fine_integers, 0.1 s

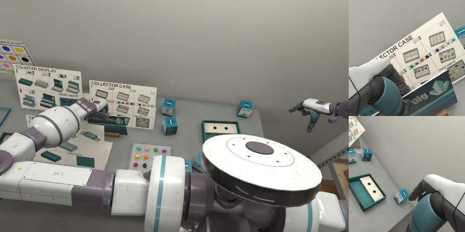R 503 -474 416, 0 0 -100, 87 49 0, 78, tips 21 -11 153, 22 121 155, 9 54 93. L 508 572 221, 1 -1 -100, -100 -1 -1, 0, tips 22 -47 153, 30 -65 155, 6 -66 155. Base. Camera -183 210 1269, 58 -3 -81, 8 -99 9
50315,-47409,41551,-15785,-27145,-26,7832,2125,-1105,15267,2213,12132,15529,856,5402,9349,50786,57156,22081,22321,-22104,141,0,2195,-4730,15284,3001,-6539,15452,621,-6579,15487,0,0,0

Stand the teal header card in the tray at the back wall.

50180,-47523,41464,-15783,-27137,-35,7883,2114,-1069,15266,2192,12662,15336,855,5400,9339,50694,56753,26780,22301,-22102,121,0,2366,-6288,14742,2888,-5535,14993,663,-5943,15190,-9,6,-1
